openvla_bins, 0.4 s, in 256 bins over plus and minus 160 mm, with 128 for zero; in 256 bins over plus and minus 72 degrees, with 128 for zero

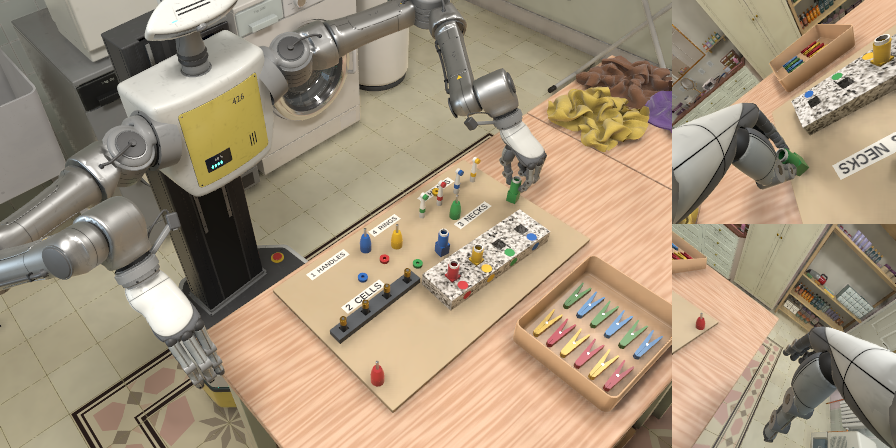R -227 194 968, 6 68 73, 64 53 -55, 104, tips 9 -10 133, 25 112 135, 7 113 135, -11 113 131. L 426 -95 1429, 5 68 73, -68 -51 53, 9, tips 15 -32 134, 17 -66 135, 7 -48 78, -11 -44 69. Base. Camera 1076, -6 -68 -73

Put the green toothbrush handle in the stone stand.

128 128 128 128 128 128 255 128 128 128 128 128 128 128 128 128 128 128 128 113 133 84 128 133 133 0 128 127 128 128 130 127 128 128 126 128 128 126 128 128 128
